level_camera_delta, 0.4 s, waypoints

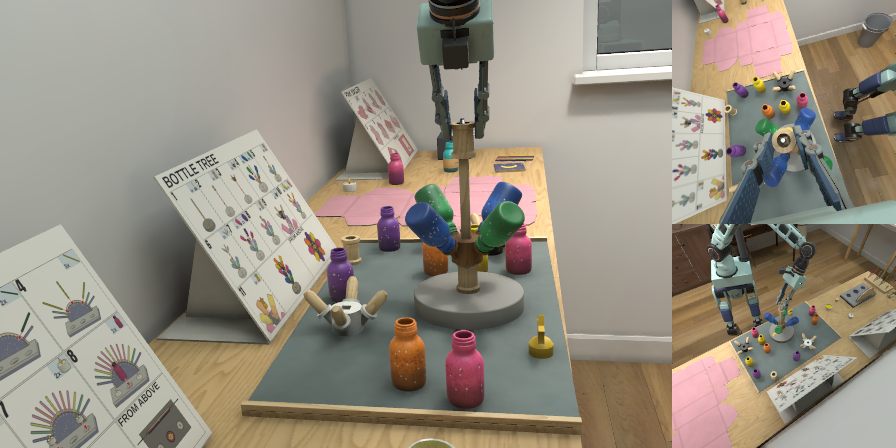R 173 156 1007, 11 86 49, 98 0 -22, 34. Base. Camera 458, -2 28 96, 100 8 0

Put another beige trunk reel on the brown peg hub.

R500577499499500499492
